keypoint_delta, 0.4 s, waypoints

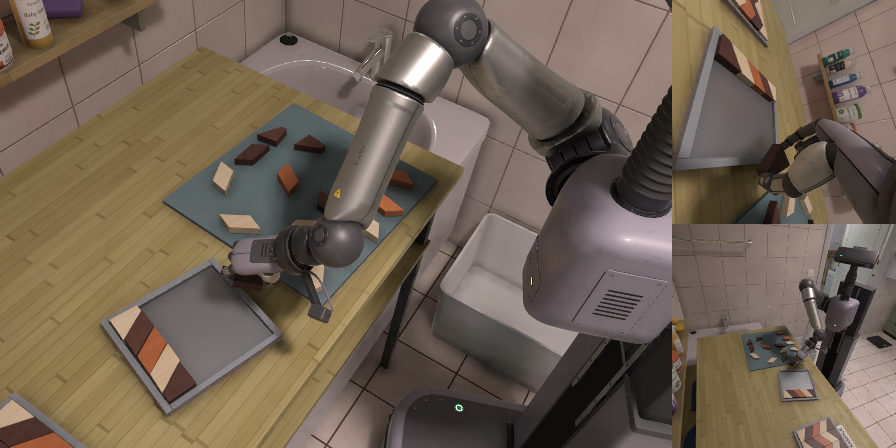R -71 751 547, -13 94 32, -99 -15 3, 26, tips 13 13 104, 12 64 105, 6 38 53, -9 36 47. Base. Camera 1618, 6 75 66, 100 -8 0

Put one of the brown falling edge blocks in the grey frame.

R490501422437498484477501451t501513498i502488498m500500501r500500500
